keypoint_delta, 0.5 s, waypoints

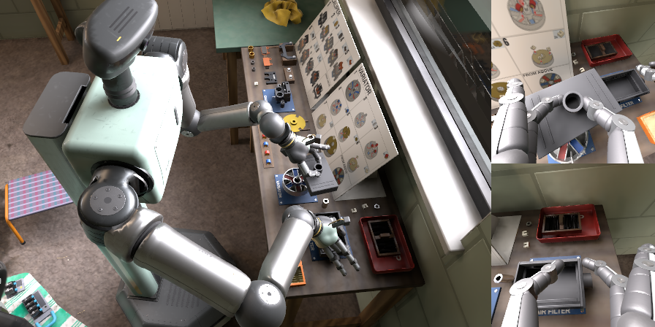R 302 1121 506, 71 71 7, 10 0 -99, 27, tips 0 -23 144, 23 99 132, 0 22 146, -23 99 132. L 238 1068 735, 67 72 -18, -25 0 -97, 22, tips 0 20 144, 23 -84 143, 0 -19 146, -23 -84 143. Base. Camera 1231, 0 82 58, 100 0 0

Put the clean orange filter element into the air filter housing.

R337517444489507511493509503t500500500i500504497m500500500r500504497 L500500499503499514495499486t500464479i500496497m500552461r500496497
